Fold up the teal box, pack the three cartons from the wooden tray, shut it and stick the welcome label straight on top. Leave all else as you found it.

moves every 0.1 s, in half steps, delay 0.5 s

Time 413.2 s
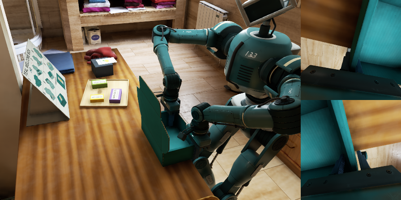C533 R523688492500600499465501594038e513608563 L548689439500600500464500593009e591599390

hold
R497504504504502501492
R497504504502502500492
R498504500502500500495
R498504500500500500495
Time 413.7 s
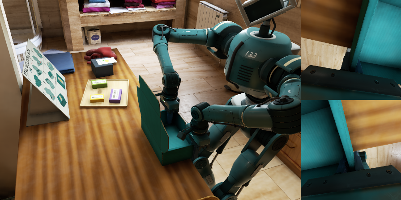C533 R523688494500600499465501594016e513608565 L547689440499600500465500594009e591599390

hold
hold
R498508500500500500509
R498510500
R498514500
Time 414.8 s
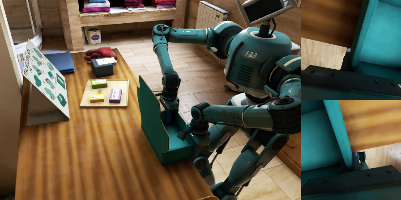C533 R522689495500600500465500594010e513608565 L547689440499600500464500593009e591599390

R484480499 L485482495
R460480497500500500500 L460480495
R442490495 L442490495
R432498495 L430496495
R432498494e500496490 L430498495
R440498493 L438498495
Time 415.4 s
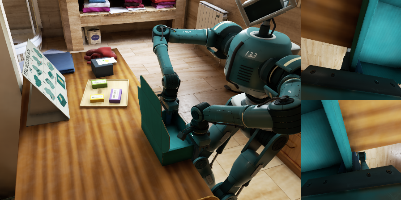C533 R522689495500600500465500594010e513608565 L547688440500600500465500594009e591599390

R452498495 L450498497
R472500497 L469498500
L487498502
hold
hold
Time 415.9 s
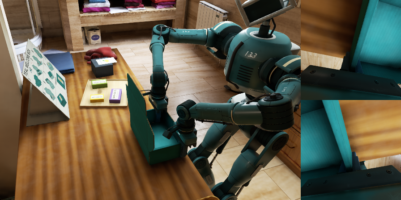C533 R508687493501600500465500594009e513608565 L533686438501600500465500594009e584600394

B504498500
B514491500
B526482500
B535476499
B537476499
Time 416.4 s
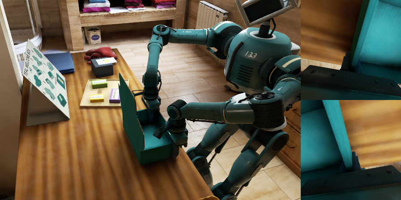C533 R502686493500600500465500594009e513608564 L526686438500600500465500594009e581601397

B530481500
B516489500
hold
hold
hold
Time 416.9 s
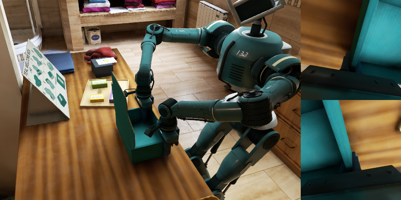C533 R491686496500600500465500594009e503608566 L516686440500600500465500594009e570601399

hold
hold
hold
R502504498 L500504502
R500510498 L500510502
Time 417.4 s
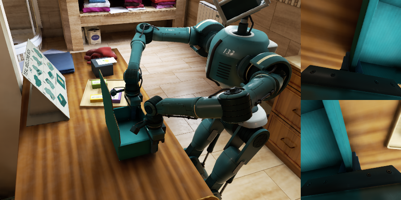C533 R482686498500600500465500594009e493608569 L506686443500600500465500594009e560601402

R500512498 L500514502
R500510498500498500517 L500512502502498502517
R502506498 L500508502
R502504498 L500502500500500500500
hold
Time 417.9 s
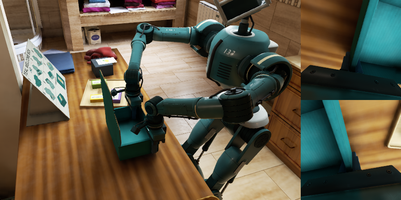C533 R482687498500600500465500594009e493608569 L506686443500600500465500594009e560601402

R500496500 L500496500
R500464500 L500474500
R498430500 L500446500
R489408496 L500422500
R477410492502500500500 L496414497
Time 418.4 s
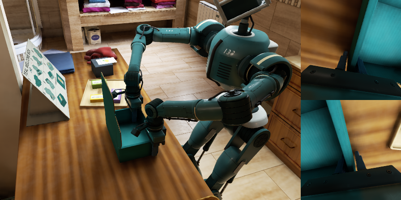C533 R482689498500600500464500593026e493609568 L506688443500600500465500594026e560602402

R459436480504500501500 L471432493498500500500
R450470474506500501474 L444458486496500497500
R463494481 L436482484494500497500e461496535
L445492488e466498532
L471496495
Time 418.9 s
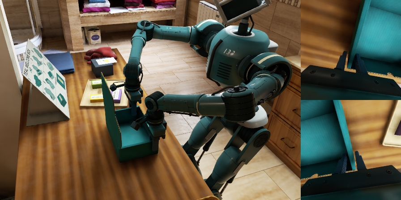C533 R481677497500600500464500593026e494604570 L506679443500600500465500594026e562598401

L489498496
R498500500
L500500500500500500474
hold
L500500500
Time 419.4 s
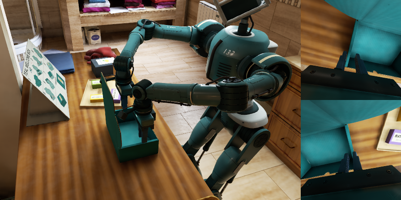C533 R472668493499600503465497593008e494601563 L494668440501600498465503594026e557594406

hold
hold
hold
R500502500 L500502500
R500514500 L500516500
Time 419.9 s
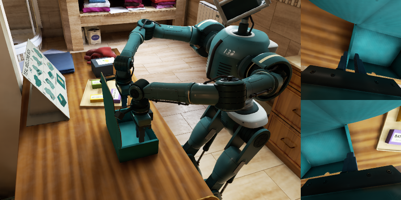C533 R472668493499600503465497593000e494601563 L493668439501600497465503594016e556594407

R500528500 L500528500
R500536500 L500534500
R500532500 L498530500
R500528502 L500526500
R500526502
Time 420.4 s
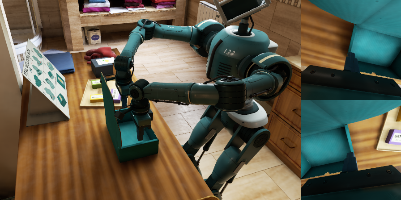C533 R472668493499600503465497593000e494601563 L493668439501600497465503594000e556594407

hold
hold
hold
R498496510500500502510 L503488496500496498500
R498468524497502508540e502468535 L506452491500488498512
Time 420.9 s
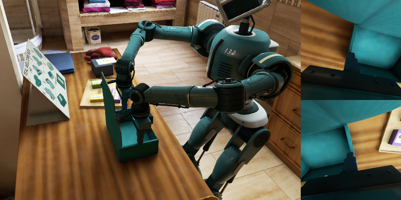C533 R472672493498600502465497593000e494603563 L493672440500600497465503594000e555596407

R491450559489504524540 L513426482502468500500
R490448590483504539540 L527418476502450502522
R484470609482504543540 L532430471502440500500
R473486613483504538540 L529438467502438500515e540462481
R463498611487504526540 L527444466502440500500
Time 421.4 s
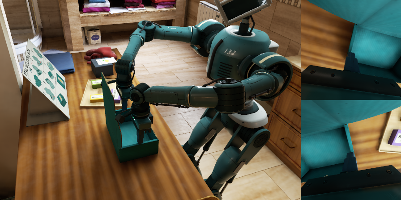C533 R472672493497600502465497593000e494603563 L493671439501600497464503593000e556596407

R453502609493502515500 L529442467500440502512
R446508606499502506500 L528444469500440502500
R440514605 L528448471502442500507
R438516602500502500500e538514556 L523456474502452500500
R438514604500502500500 L518466479502462500500
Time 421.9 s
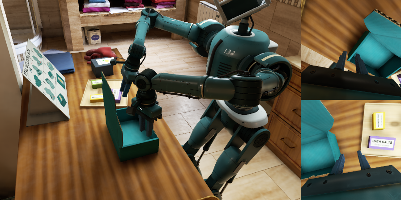C533 R468663516468594490468499595044e499595594 L499653433501600499429501570032e565587402

R438512604 L510480490500478500500
R440512605500502500500
R441512599
R446512592500502500500
R456510573
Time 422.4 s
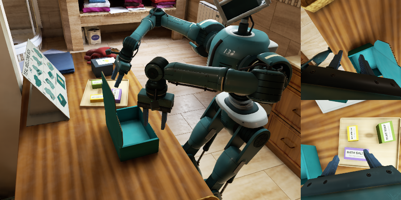C533 R452665547461591487470500595075e512601618 L506638425499600500403499522050e577580397

R470508553
R483502527
hold
R500500500
hold
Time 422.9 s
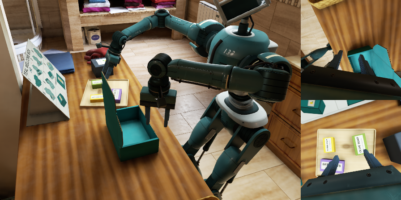C533 R438668570461591488471501596075e517604624 L507637424500600500401500516050e577580397

hold
hold
hold
R502500500 L502500498
L504500499
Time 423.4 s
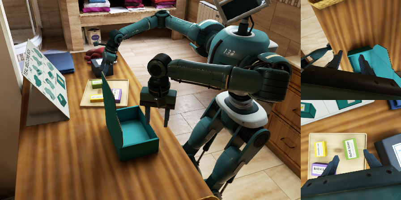C533 R434669577461591488472500596075e518605625 L507637424500600500401500516050e577580397

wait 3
R491528496e486500487
R481556492e476506477
R479568492e474512475
R481562492
R485552495
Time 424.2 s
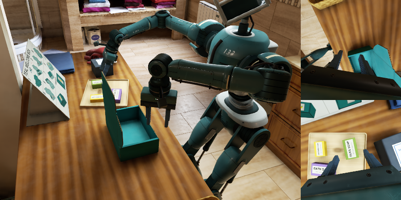C533 R434669578461591488472500596075e518605625 L508637424500600500401500516050e578580397

R487544495
R492526499
hold
hold
R500498500500502500460
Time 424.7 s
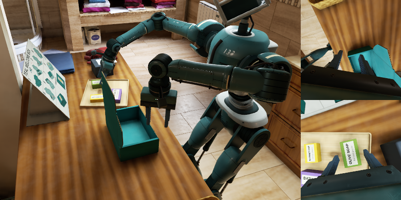C533 R430682576461591488472500596075e513607620 L508637424500600500401500516050e578580397

R498500500500500500460
R498500498500500500460
R500500500500500500460
R500500500500500500460
R500500500500500500490
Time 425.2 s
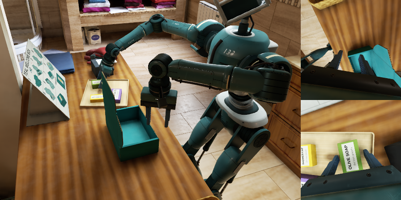C533 R429687576461591488472500596075e511609618 L508637424500600500401500516050e578580397

R500500500500500500490
R500500500500500500490
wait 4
R502466498
R508436491
R528428460
R550442430500498500500 L500500500
R564458408e499474496
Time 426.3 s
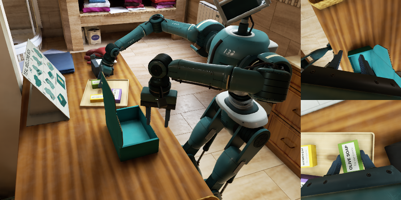C533 R428687575461591488472500596054e511610617 L508637424500600500401500516050e578580397

R569468401500498500500
R572474399500498500500
R571474401500496500500
R571474401
R572474399
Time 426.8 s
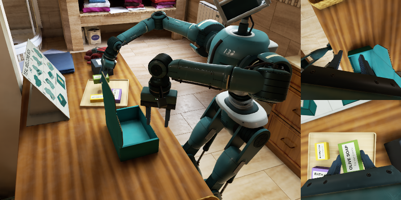C533 R434675568461591488472500596054e513605620 L508637424500600500401500516050e578580397

R570474399500498500500e468470443
R568478399
R562482396500496498500
R555486390
R544492384
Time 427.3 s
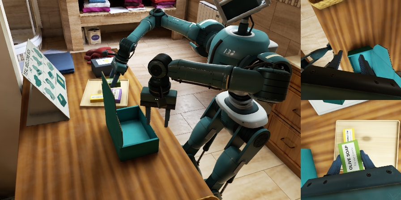C533 R452667542461591488470500595054e509600614 L508637424500600500401500516050e577580397

R534498382500498500500
R530500381500496500500e480492387
R531500378
R530500380
R531502378498496502500
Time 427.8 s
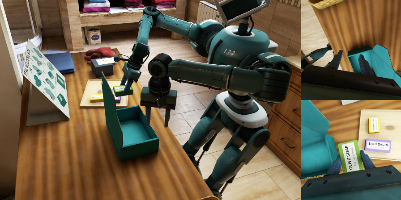C533 R471661511462591487468500595054e498594589 L508637424500600500401500516050e577580397

R530502380
R530504383
R526520395500498500500
R516540413
R505570450
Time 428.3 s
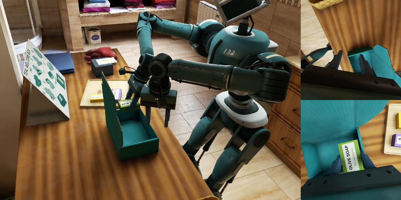C533 R478662483462592487466500594054e495593564 L508637424500600500401500516050e577580397

R495588481
R492584497
R494570499
R498550498
R501534496500498500510
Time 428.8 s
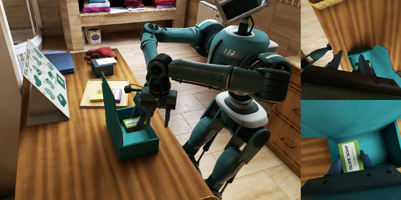C533 R486666455462592486464500593054e501599536 L508637424500600500401500516050e577580397

R501516496500498500508
hold
R500500500
hold
hold
